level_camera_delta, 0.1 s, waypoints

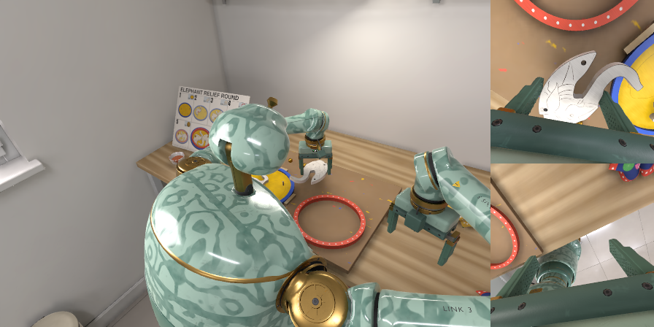R 312 601 463, 0 100 0, 57 0 -82, 110. L 167 717 907, 1 100 0, -99 1 17, 86. Base. Camera 1597, -8 58 81, 99 13 0

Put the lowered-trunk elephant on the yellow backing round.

R500500500500500500500 L444500488499499501494 B500500500
